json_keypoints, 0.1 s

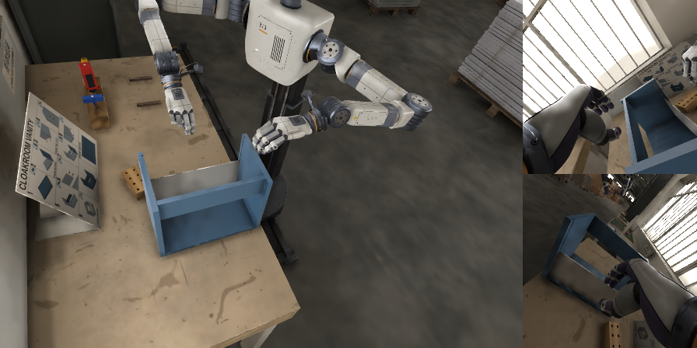R 554 -9 1103, 11 24 -96, 42 87 27, 30, tips 15 24 124, 24 70 125, 7 69 125, -10 41 66, -22 39 60. L 552 296 1246, 51 -27 -82, -72 38 -57, 40, tips 15 -20 124, 21 -74 126, 4 -75 125, -12 -75 122, -27 -77 109. Base. Camera 1123 600 1888, -58 -29 -76, -61 78 16
{"right": {"points": [541.2, -38.2, 1219.1, 543.8, -30.7, 1096.7, 564.7, 12.9, 1110.2], "thumb": [15.2, 24.1, 124.4], "index": [23.6, 69.7, 125.1], "middle": [6.6, 68.9, 125.5], "ring": [-9.9, 40.6, 66.0], "little": [-21.6, 39.0, 59.8]}, "left": {"points": [490.9, 327.6, 1344.6, 530.1, 307.1, 1229.1, 573.4, 284.1, 1263.3], "thumb": [14.7, -19.8, 124.4], "index": [20.9, -74.1, 125.6], "middle": [4.4, -74.7, 125.0], "ring": [-12.2, -75.1, 121.5], "little": [-27.3, -77.4, 109.4]}, "base": [0.0, 0.0, 0.000]}

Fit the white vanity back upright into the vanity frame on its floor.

{"right": {"points": [522.4, -72.3, 1242.2, 524.1, -65.0, 1119.8, 545.0, -21.2, 1133.0], "thumb": [15.3, 24.2, 124.4], "index": [23.5, 70.3, 125.3], "middle": [6.6, 68.8, 125.5], "ring": [-9.9, 40.6, 66.1], "little": [-21.4, 39.0, 59.8]}, "left": {"points": [491.0, 327.5, 1344.5, 530.0, 307.2, 1228.8, 573.7, 284.0, 1263.3], "thumb": [14.8, -19.5, 124.5], "index": [20.9, -74.5, 125.6], "middle": [4.4, -74.9, 125.1], "ring": [-12.3, -75.2, 121.5], "little": [-27.4, -78.0, 109.2]}}
